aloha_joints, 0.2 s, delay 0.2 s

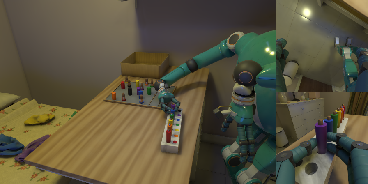R joints 56 48 -45 85 142 -56 -4, 481 -28 845, -11 98 -15, 99 11 1, 14, tips 0 -16 145, 12 15 146, -12 15 147. L joints 112 109 -87 125 -75 83 -51, 375 378 956, 0 0 -100, 0 -100 0, 126, tips 0 75 145, 12 -74 147, -12 -74 147. Torso joints 420. Camera 707 899 1411, -5 -90 -44, -100 8 -4
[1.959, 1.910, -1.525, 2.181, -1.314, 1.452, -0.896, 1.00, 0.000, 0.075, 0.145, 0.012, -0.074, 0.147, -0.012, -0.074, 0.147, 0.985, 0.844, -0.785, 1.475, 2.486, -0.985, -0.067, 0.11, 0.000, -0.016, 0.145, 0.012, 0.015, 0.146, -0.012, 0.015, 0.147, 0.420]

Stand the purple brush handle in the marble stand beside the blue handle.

[1.958, 1.910, -1.525, 2.181, -1.314, 1.452, -0.896, 1.00, 0.000, 0.075, 0.145, 0.012, -0.074, 0.147, -0.012, -0.074, 0.147, 0.981, 0.839, -0.785, 1.470, 2.482, -0.987, -0.072, 0.00, 0.000, -0.010, 0.143, 0.012, 0.011, 0.145, -0.012, 0.010, 0.145, 0.420]
